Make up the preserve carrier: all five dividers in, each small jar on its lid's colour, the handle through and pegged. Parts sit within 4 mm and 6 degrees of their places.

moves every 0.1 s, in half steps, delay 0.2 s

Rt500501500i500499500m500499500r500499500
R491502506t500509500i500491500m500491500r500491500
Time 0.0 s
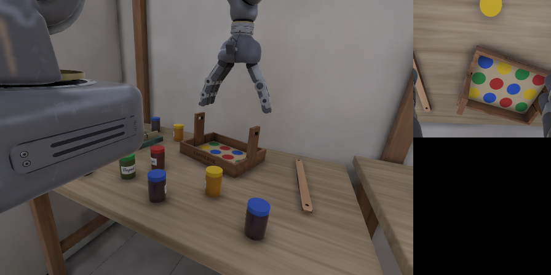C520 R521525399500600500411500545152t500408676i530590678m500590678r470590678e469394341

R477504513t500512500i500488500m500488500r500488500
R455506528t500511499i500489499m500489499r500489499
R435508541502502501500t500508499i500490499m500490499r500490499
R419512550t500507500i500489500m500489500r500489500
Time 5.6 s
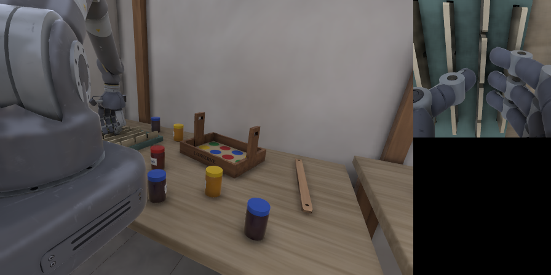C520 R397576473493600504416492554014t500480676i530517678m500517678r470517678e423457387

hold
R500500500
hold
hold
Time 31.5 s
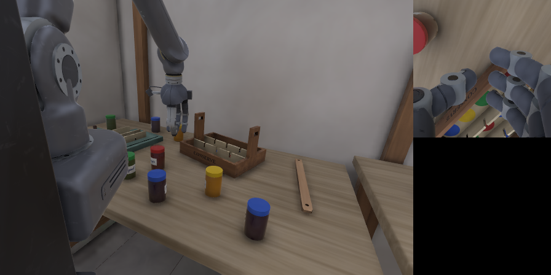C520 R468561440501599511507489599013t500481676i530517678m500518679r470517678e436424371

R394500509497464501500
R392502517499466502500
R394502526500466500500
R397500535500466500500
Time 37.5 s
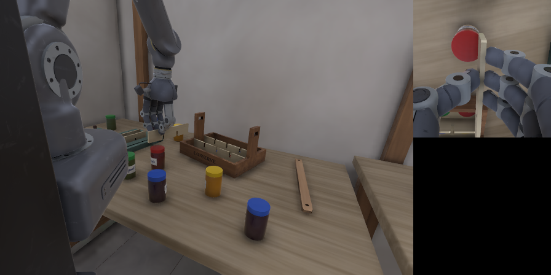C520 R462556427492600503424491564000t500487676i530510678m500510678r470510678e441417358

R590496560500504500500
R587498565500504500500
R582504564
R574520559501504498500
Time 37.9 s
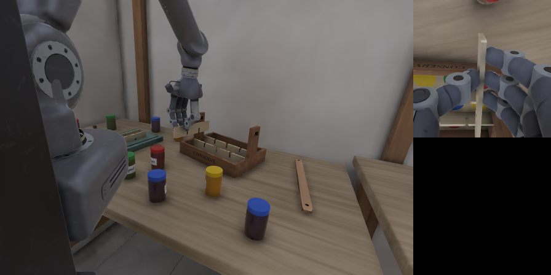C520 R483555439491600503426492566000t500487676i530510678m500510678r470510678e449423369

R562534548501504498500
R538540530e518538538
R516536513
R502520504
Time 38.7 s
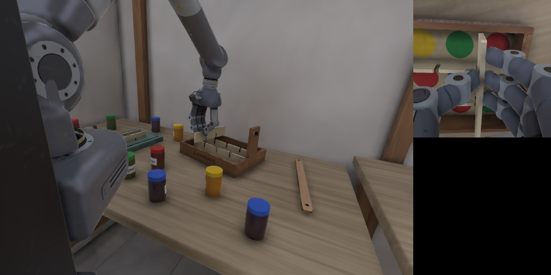C520 R499564452491600503427492568000t500487676i530510678m500510678r470510678e459437384

hold
R500502500
R500508500
R500514500502502501500
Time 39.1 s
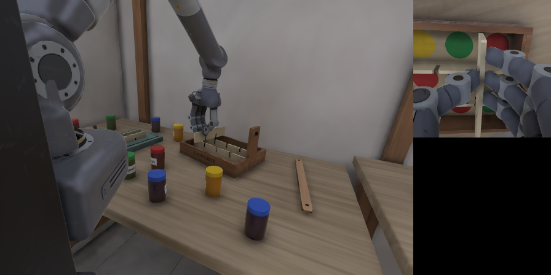C520 R499564452492600503428492569000t500487676i530510678m500510678r470510678e459437384

R500514500
R503512499
R502510501
R502516501501500498500
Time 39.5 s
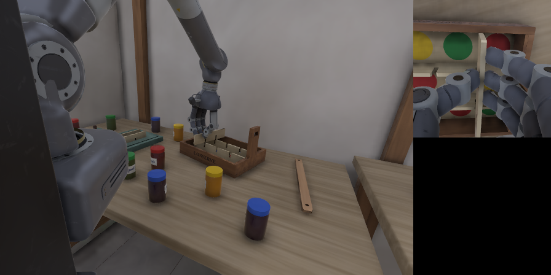C520 R499566452491600504428491569000t500487676i530510678m500510678r470510678e460438385

R500526500502500497500
R497534498505498496500
R498536499
R498532499
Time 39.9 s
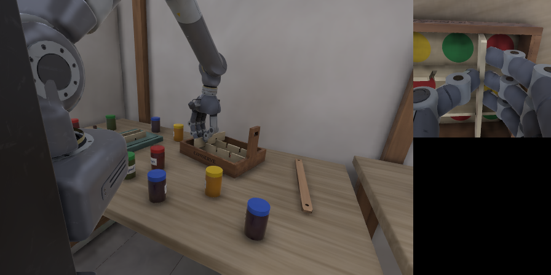C520 R499571452492600505428491569000t500487676i530510678m500510678r470510678e460440386

R498524499
R500514500
hold
hold
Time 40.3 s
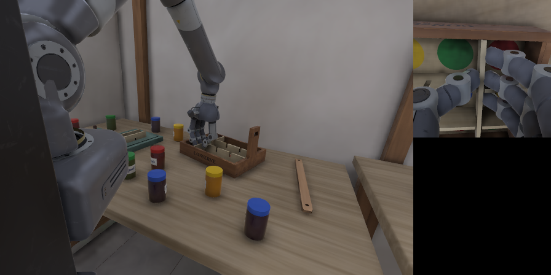C520 R499578452493600506428491568000t500487676i530510678m500510678r470510678e462442388

R500500500t500518491i500490496m500489495r500490496
Rt500506498i500496499m500496499r500497499
Rt500499500i500501500m500501500r500501500
R501496498t500498500i500502500m500502500r500502500
R501482498t500497500i500503500m500503500r500503500
R500462500t500496500i500504500m500504500r500504500
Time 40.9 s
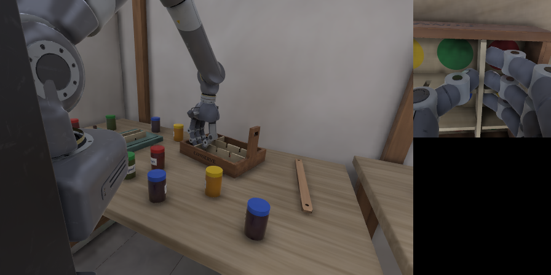C520 R499578452493600506428491568002t500486676i530511679m500511679r470511678e462442388

R499434502t500495500i500505500m500506500r500505500
R496414499t500497500
R483414496
R462428492500498500500
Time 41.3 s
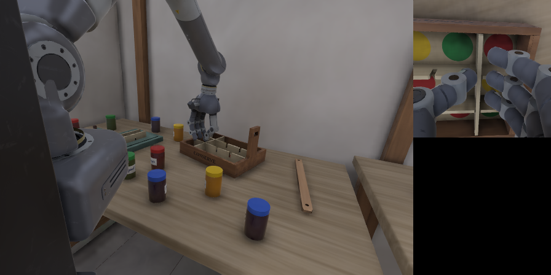C520 R499567452493600506428491568012t500481676i530516679m500516679r470516678e460438385

R432454486498496499500
R408478480498494499500m500500499e449468471
R396498479499494502500e450474474
R396508479499494502500
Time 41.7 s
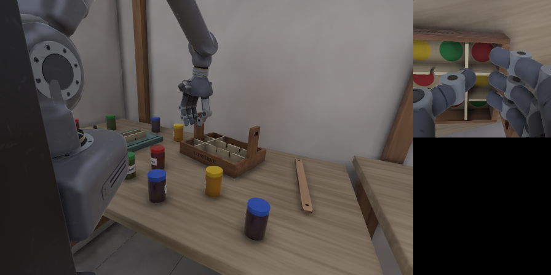C520 R488553450494600506426491567014t500480676i530517679m500518679r470517678e453429376

R397516482498494499500
R395518485498496499500
R393520491499496502500
R396520501499494502500
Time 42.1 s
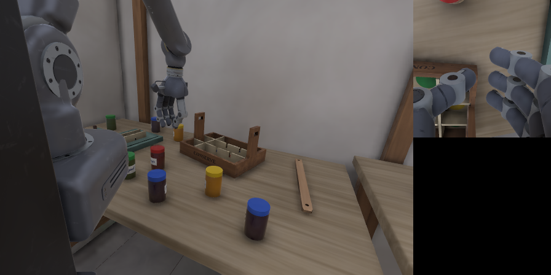C520 R464556445494600506423492564014t500480676i530517679m500518678r470517678e443424371

R396520508500494500500
R395522517500494500500
R397520525500494500500
R399520534
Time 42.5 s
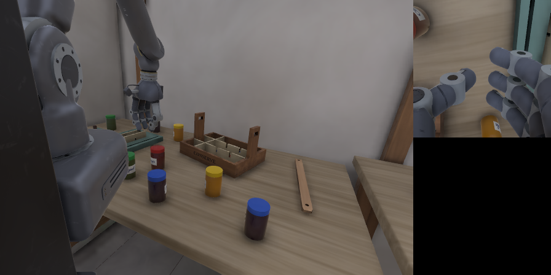C520 R441560446494600505421492561014t500480676i530517679m500518678r470517678e435424371

R401520537502496501500
R405522538502494501500e453530531
R408524537500494500500e451534530
R415526535500494500500e458536530
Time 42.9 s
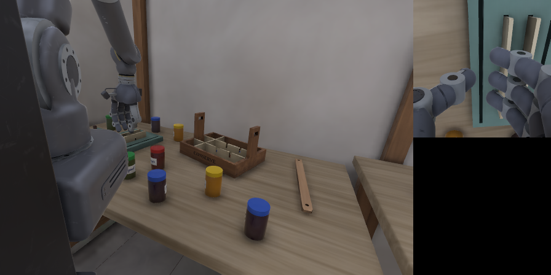C520 R419565454493600505419492558014t500480676i530517679m500518678r470517678e425429376

R437526526e470530523
R464522515e482520517
R485512504e494510508
R496504502e502502501
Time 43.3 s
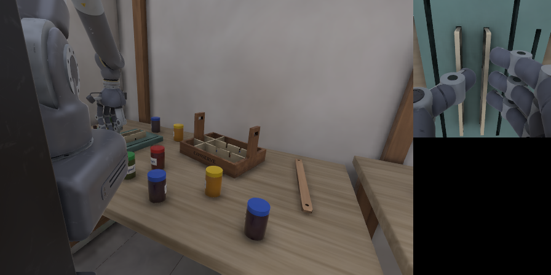C520 R402570460494600504417493555014t500480676i530517679m500518678r470517678e416436383

R500500500502498501500e503498499
Re501498498
hold
R502502501
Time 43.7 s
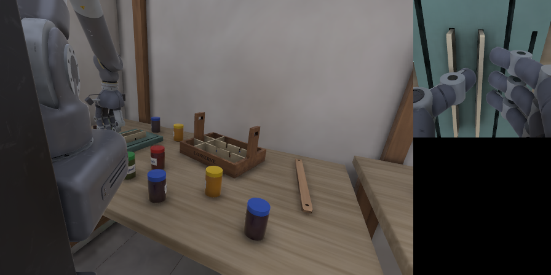C520 R401572461493600505416492554014t500480676i530517679m500518678r470517678e415438384

R502512501
R501526498
R501526498
R500520500
hold
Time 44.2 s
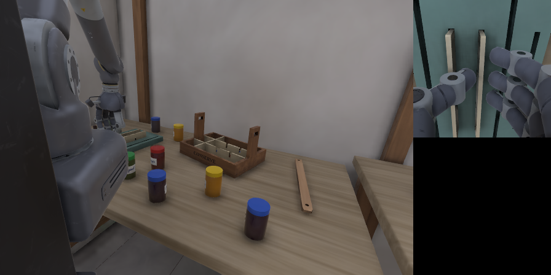C520 R401574461493600505416492554014t500480676i530517679m500518678r470517678e415439385

R500502500
hold
hold
Rt500506500i500494500m500496501r500494500
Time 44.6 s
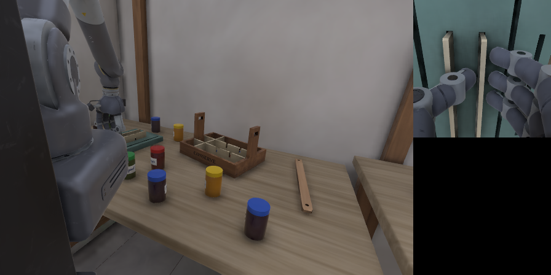C520 R401577461493600505416492554014t500480676i530517679m500518678r470517678e415440386

R501502498
Rt500506500i500494500m500495500
R500502500499500502500t500506499i500493499m500494499r500494499
R500500500t500501499i500498499m500494499r500499499
Rm500494499
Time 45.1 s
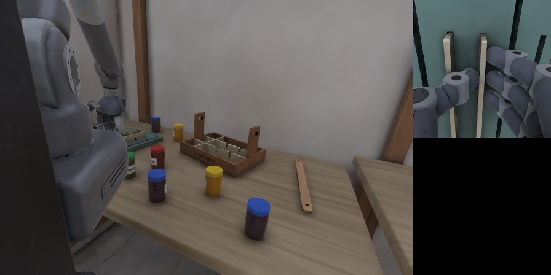C520 R401577460493600505416492554007t500484676i530513679m500515679r470513678e415440386

Rt500506498i500496498m500498499r500497499
R500498500t500516494i500492497m500495498r500492498
R500484500t500524488i500487495m500491495r500488495
R501464498t500525487i500486494m500488494r500486494
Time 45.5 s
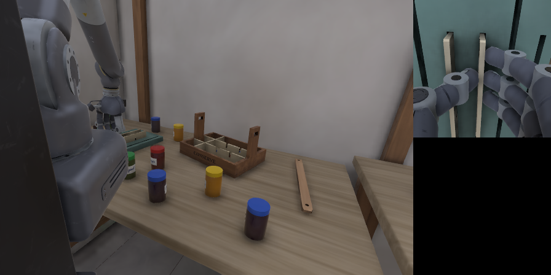C520 R401577460492600504417491554003t500484676i530511678m500511678r470511678e415440387

R508436496
R518418491500502500500
R539416480500504500500
R560428468497504501500
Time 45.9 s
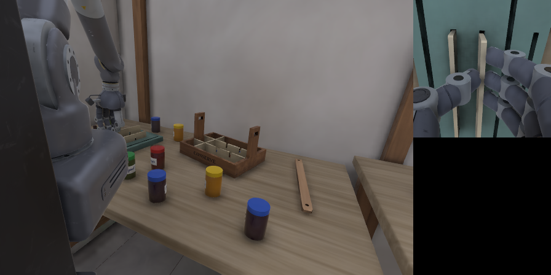C520 R402570460492600504416491554000t500487676i530510678m500511678r470511678e416436383

R577446460497504501500
R586466456498504499500
R591484453498504499500
R593496451497504501500
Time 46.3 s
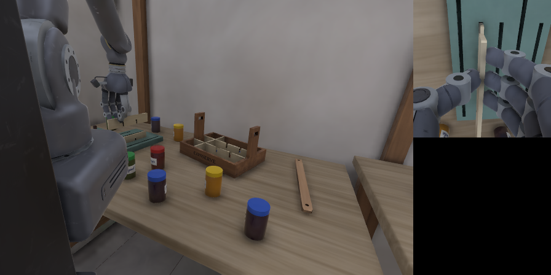C520 R414554454492600504418491557000t500487676i530510678m500511678r470511678e424426372

R594504452497504501500e530484477
R595508455500504500500e527488482
R595510458500504500500
R598510461498504499500
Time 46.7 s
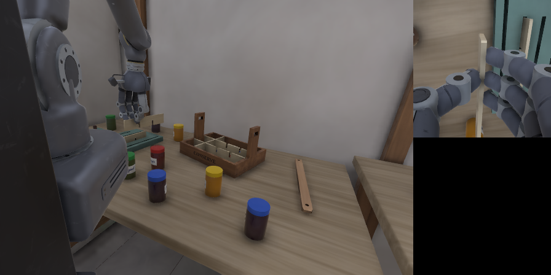C520 R432552444492600504420491559000t500487676i530510678m500511678r470511678e432420364

R600510468498504499500
R599510470497504501500
R600510475497504501500
R603510482498504499500
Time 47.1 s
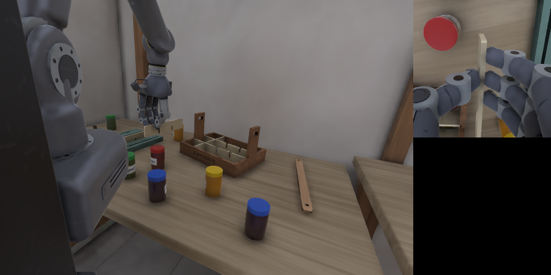C520 R453554435492600504421491561000t500487676i530510678m500511678r470511678e439419362

R604510488500504500500
R605510490500504500500
R604510495499504497500
R605510497499504497500
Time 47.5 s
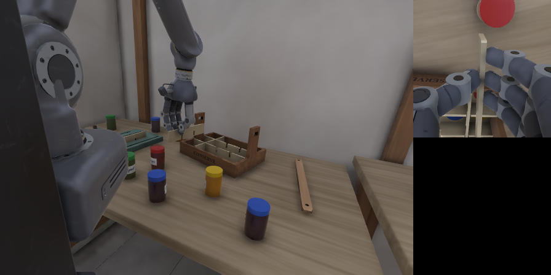C520 R476556430491600503423491564000t500487676i530510678m500511678r470511678e448421365

R602510498500504500500e543528529
R603512496500504500500t500523488i500487495r500485493
R599516499500504500500
R592518499500504500500
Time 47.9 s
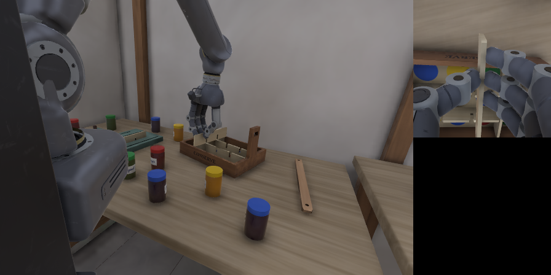C520 R502559429491600503426491566000t500487676i530510678m500511678r470511678e458426370

R568520499
R540518498501502498500
R516510498
hold
